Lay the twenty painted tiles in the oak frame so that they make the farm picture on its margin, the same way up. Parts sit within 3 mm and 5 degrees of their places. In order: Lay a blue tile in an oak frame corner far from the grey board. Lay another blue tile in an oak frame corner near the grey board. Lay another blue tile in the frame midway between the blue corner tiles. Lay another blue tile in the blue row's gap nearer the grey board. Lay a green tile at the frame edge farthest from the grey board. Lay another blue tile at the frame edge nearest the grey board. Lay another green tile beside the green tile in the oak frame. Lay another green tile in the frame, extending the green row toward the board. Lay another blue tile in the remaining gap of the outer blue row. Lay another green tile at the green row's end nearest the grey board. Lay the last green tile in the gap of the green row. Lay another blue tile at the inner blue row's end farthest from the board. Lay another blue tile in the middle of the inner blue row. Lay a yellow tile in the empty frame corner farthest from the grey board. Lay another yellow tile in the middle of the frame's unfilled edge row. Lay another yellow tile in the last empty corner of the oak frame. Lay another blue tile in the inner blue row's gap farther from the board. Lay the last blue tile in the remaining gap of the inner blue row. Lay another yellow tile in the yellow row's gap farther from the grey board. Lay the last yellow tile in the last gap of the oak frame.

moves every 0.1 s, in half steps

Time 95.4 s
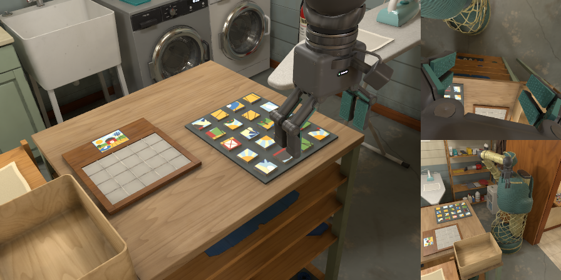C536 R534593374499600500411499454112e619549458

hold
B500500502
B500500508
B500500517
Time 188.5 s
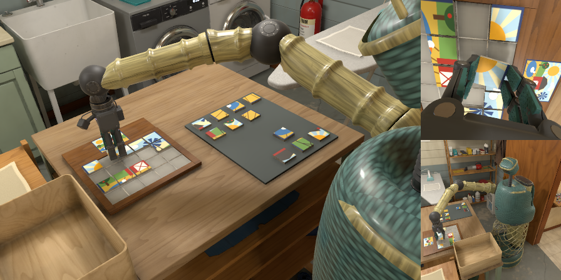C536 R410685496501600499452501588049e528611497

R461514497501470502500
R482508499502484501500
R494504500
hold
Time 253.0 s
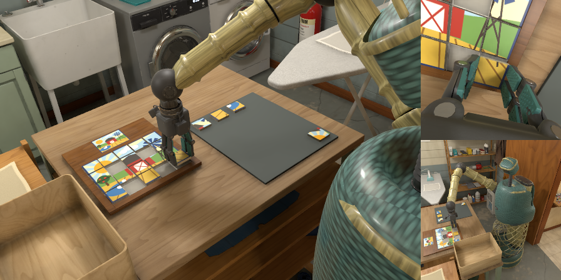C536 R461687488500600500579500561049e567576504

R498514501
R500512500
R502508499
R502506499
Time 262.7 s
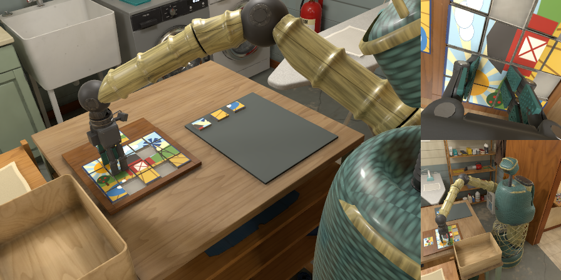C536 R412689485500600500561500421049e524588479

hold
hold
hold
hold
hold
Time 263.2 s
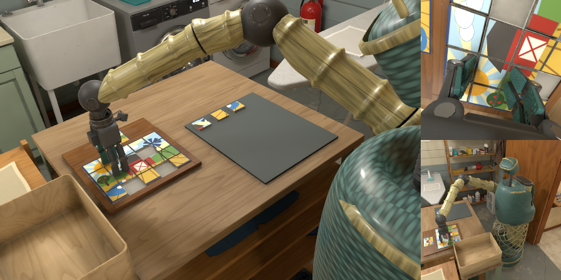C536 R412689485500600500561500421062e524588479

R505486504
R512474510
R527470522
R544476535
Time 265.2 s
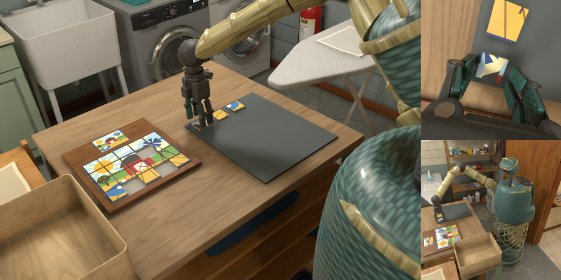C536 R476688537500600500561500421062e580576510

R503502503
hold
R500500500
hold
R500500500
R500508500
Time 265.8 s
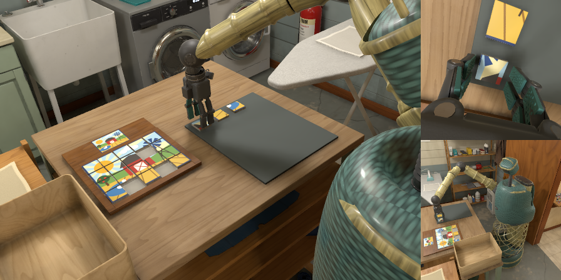C536 R476688537500600500561500421062e580576510

R500516500
R500518500
R500512500
R500506500
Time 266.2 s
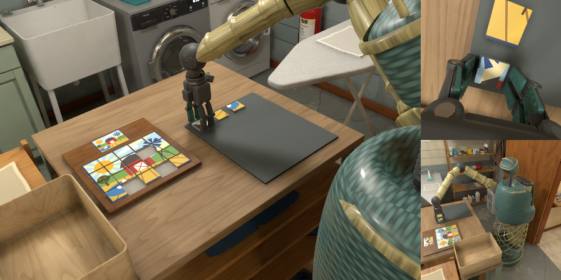C536 R476691537500600500561500421062e579578510

hold
R501500498500502500485
R501500498
hold
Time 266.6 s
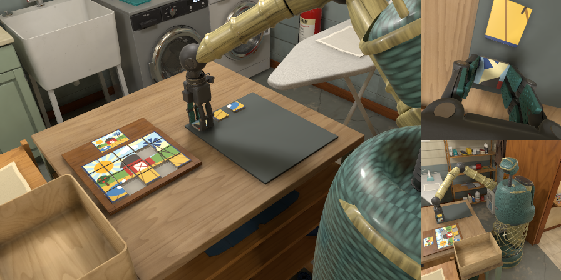C536 R476692537500600500560500420049e579578510

hold
R498496499
R495480496500500500496e497488489
R488462490
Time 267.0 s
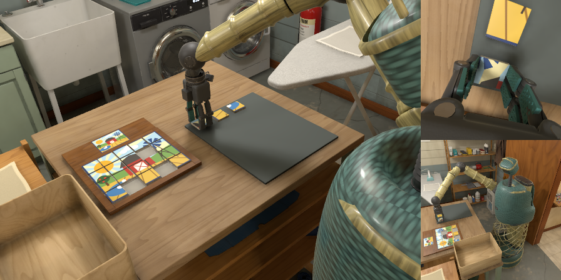C536 R476689537500600500560500420049e579577509

R475456477
R460462466
R445476453
R433486444
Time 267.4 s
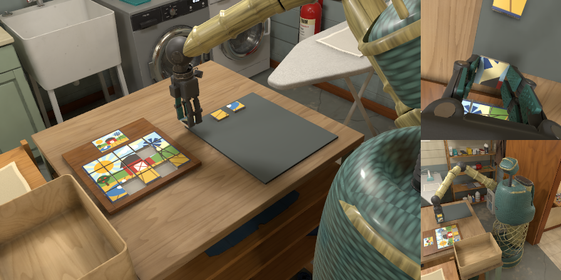C536 R466682528500600500560500420049e573573505

R428494438
R428498438500498500500
R428500438
R427500440
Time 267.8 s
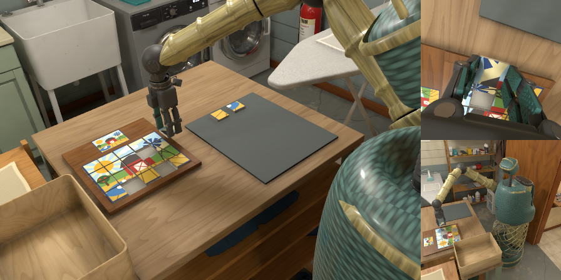C536 R450682515501600500561499421049e559574499

R428508438
R431516441
R443518451
R458518463
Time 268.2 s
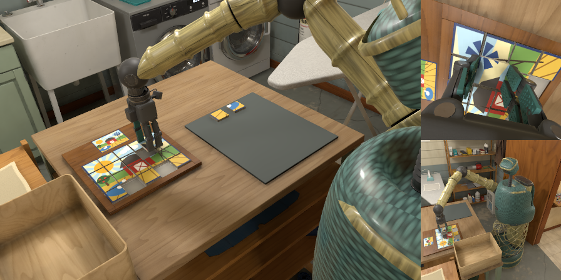C536 R436685503501600500561499421049e546578492

R475512478
R488508490
hold
hold
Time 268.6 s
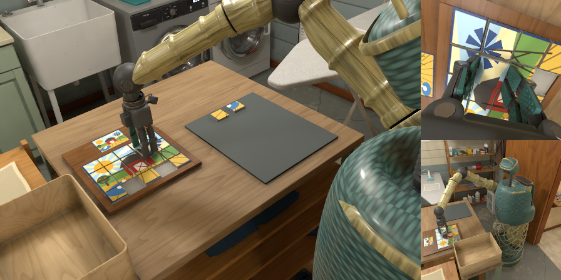C536 R433687501500600500561500421049e542580491

hold
R501504498
R501510498
R500512500
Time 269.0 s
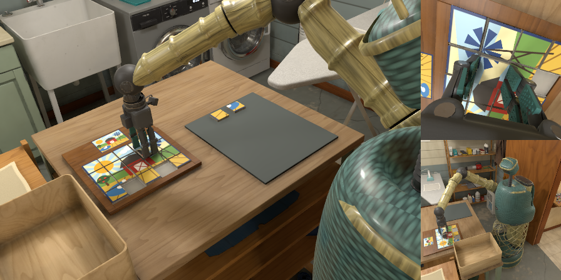C536 R434688501500600500561500421049e542580491

R500510500
R500506500
hold
hold
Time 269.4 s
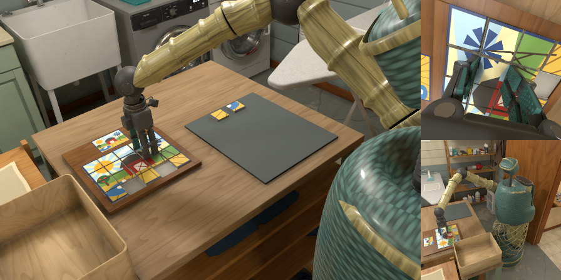C536 R434689501500600500561500421049e542581491

R500500500500500500512
hold
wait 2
R501500498
hold
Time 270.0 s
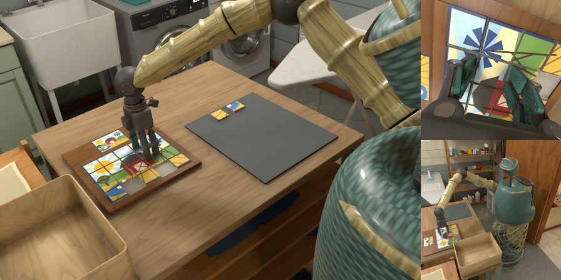C536 R434689501500600500561500421062e542581491

hold
hold
R505486504
R512474510
R527470522
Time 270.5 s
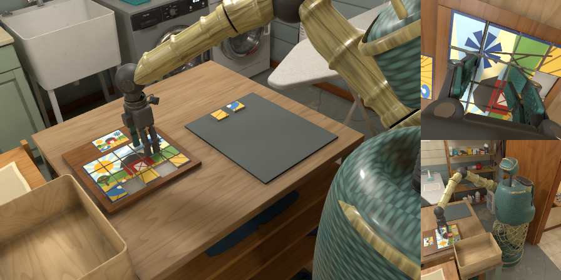C536 R435687502500600500561500421062e544579491

R544478535
R561484550
R573488560500502500500
R580494564
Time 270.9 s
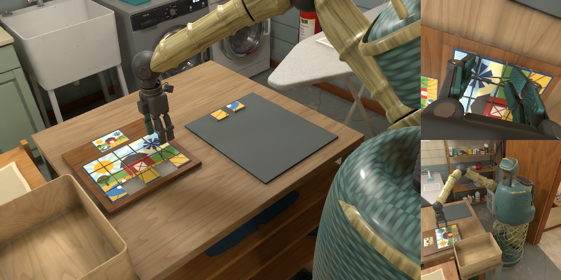C536 R447683512500600500560500420062e556575497

R580498564
R578500563
R578500563500502500500
R580498564
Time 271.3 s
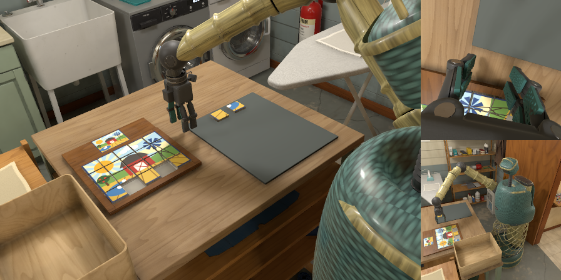C536 R465683527499600500560500420062e572574504

R578498563
R578500563501502498500
R577500565
R580498564
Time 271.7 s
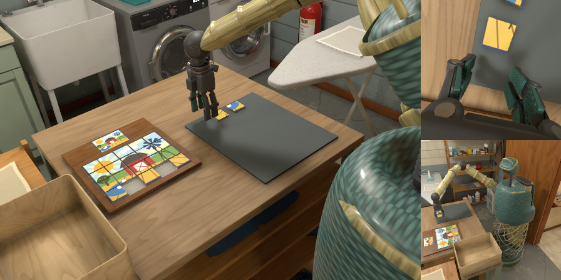C536 R482683541500600500559500419062e587574510

R580500564
R578508563
R574516560501502498500e552508515
R563520551
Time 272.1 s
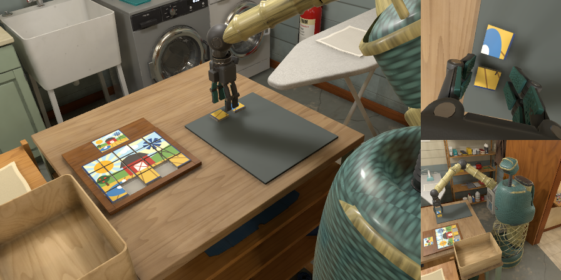C536 R500685555500600500558500419062e601576514

R546520538
R527516522
R513510512
hold
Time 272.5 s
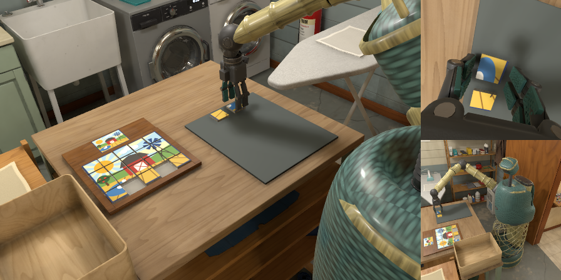C536 R507688561500600500558500419062e605578516

hold
hold
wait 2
R499498498
hold
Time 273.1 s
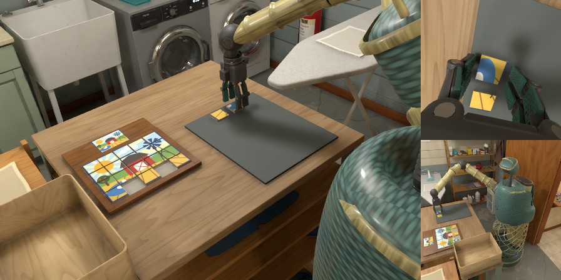C536 R507688561500600500558500419062e605578516

hold
hold
R499508498
R499516498
R501518498
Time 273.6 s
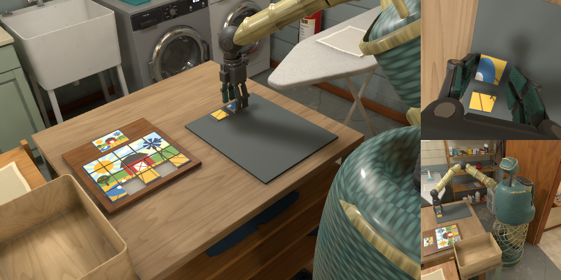C536 R507690561500600500558500419062e605578516

R501512498
R500506500
hold
hold
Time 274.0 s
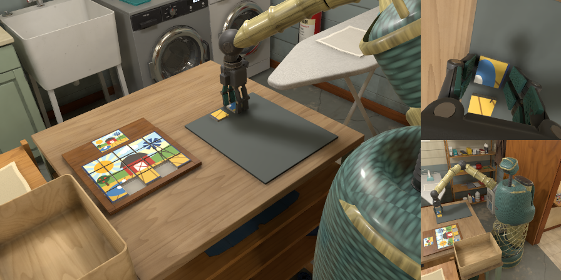C536 R507692561500600500558500419062e604579517

R501498498499500502485
hold
hold
R498500499
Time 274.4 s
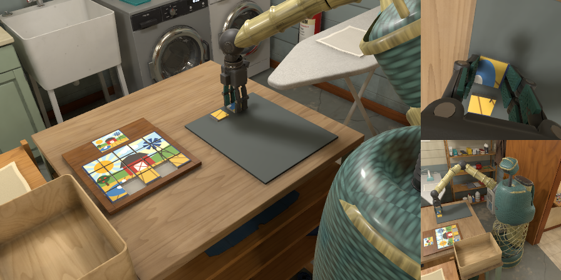C536 R507692560499600500558500419049e605579517

R496496499
R495480495501500498496
R489462487
R476456468
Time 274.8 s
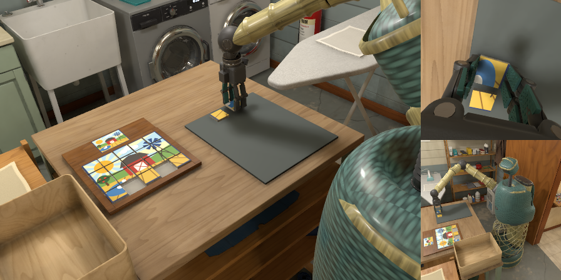C536 R506688559500600500558500419049e605577515

R464464450
R448476434
R437486422
R431492414
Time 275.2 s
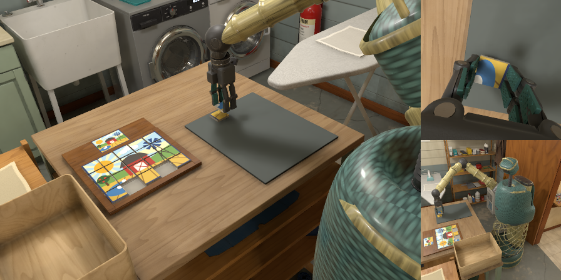C536 R495682546500600500558500419049e597572511

R431496414
R433500415499498502500
R433500415
R433500415
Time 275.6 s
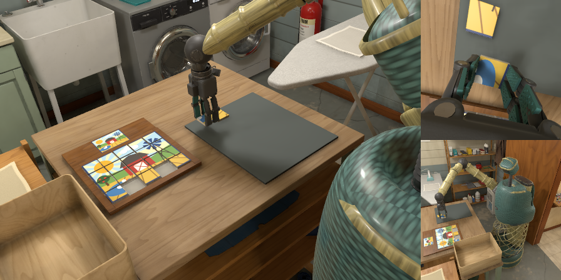C536 R480682527500600500559500419049e584568505

R433500415
R433500415500498500500
R433500415
R431500414
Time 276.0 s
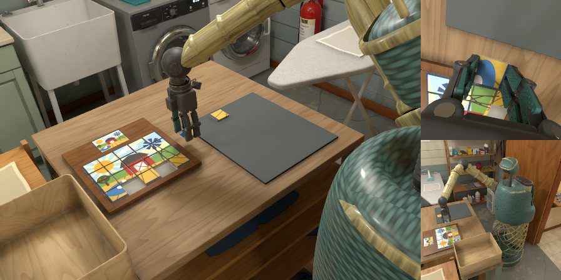C536 R465682508500600501559500420049e569566497

R432498417
R433498415
R433498415499498502500
R433500415
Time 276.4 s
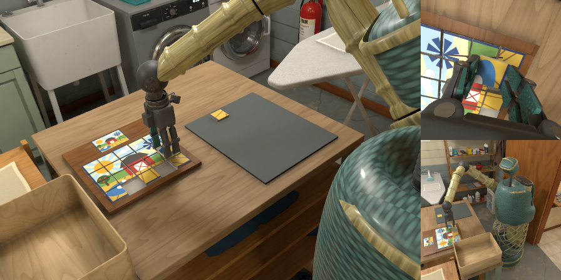C536 R450682489500600501560500420049e555566489

R431502414
R431508414
R434514417500498500500
R447520431
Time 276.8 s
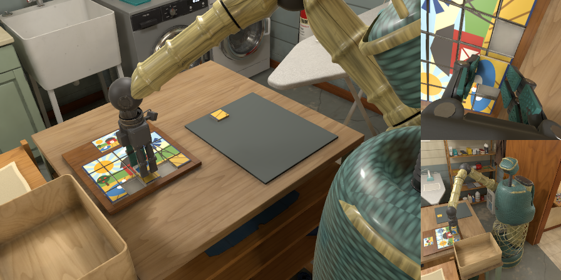C536 R435683471500600501561500420049e540569479

R460520449
R477514471
R489508487
hold
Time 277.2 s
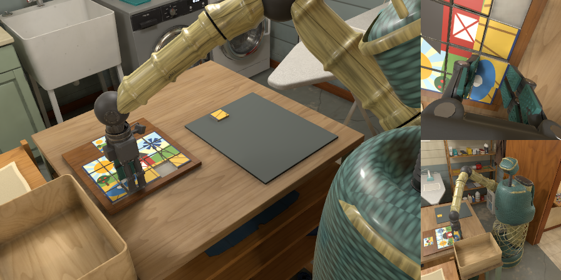C536 R429687463500600500561500421049e533572474

hold
R500498500
hold
R501500498
R501502498
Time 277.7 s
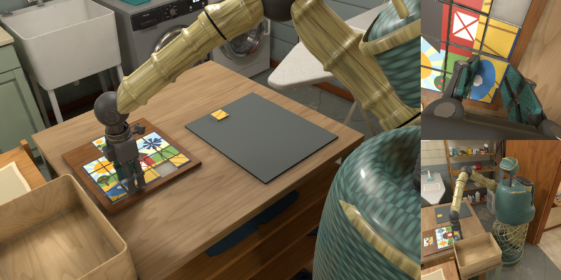C536 R428687463500600500561500421049e533572474

R500506500
R500508500500498500500
R500508500
R500506500
